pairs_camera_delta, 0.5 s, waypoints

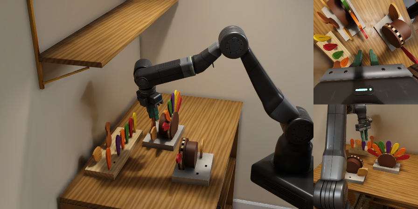R -13 50 1788, 18 83 53, 68 29 -68, 22. Base. Camera 1046, -2 -90 -44

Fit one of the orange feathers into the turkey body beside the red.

position x=-125 y=-2 z=+43 rotation rx=+6.9 ry=-24.9 rz=-15.0 | base forward=+0 left=+0 turn_left=+0.0
